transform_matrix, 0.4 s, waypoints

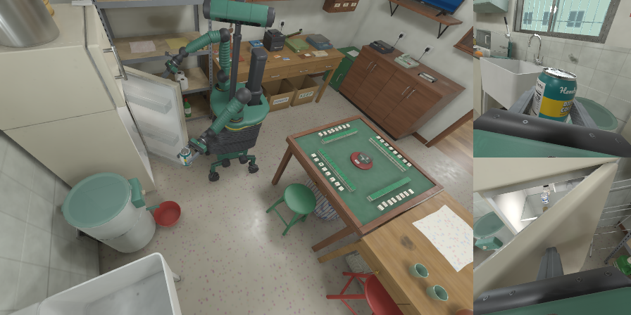R 552 -148 253, 74 16 -65, 22 -98 0, 0. L 493 572 180, 79 61 -7, 62 -79 0, 65. Base. Camera 473 1289 1142, -24 -55 -80, -95 29 9
right matrix: 0.635 0.220 0.741 0.552 0.145 -0.976 0.165 -0.148 0.759 0.003 -0.651 0.253; gripper: 0.000
left matrix: 0.054 0.615 0.787 0.493 0.040 -0.789 0.614 0.572 0.998 -0.002 -0.067 0.180; gripper: 0.065
base: 0.000 0.000 0.000

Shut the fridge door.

right matrix: 0.537 0.224 0.814 0.614 0.123 -0.975 0.187 -0.074 0.835 0.000 -0.551 0.252
left matrix: 0.054 0.615 0.787 0.494 0.039 -0.789 0.613 0.572 0.998 -0.002 -0.067 0.181; gripper: 0.056
base: 0.000 0.000 0.001
